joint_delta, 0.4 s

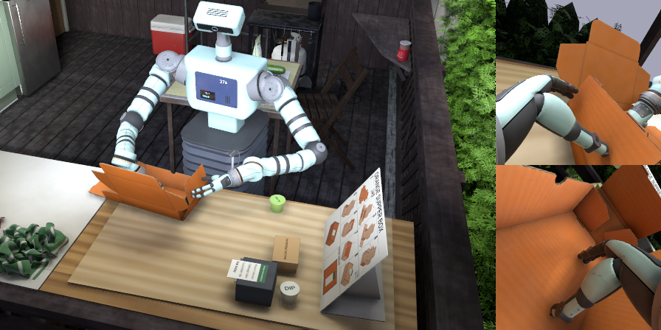R joints 59 18 -32 57 109 -99 -39, 537 -35 22, 1 3 -100, -17 98 3, 81, tips 14 -8 102, 18 88 105, 4 90 105. L joints 27 53 -30 108 75 -26 69, 515 137 127, 11 -92 -37, -99 -9 -6, 81, tips 14 11 103, 18 -89 104, 3 -90 105. Torso joints 304. Base. Camera 1875 839 1263, -77 -30 -56, -38 92 4

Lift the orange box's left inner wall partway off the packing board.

R500497493488487502498488t502501500i500501499m500487503 L507498496499500493503500t499500500i500501500m500500500 B500500500
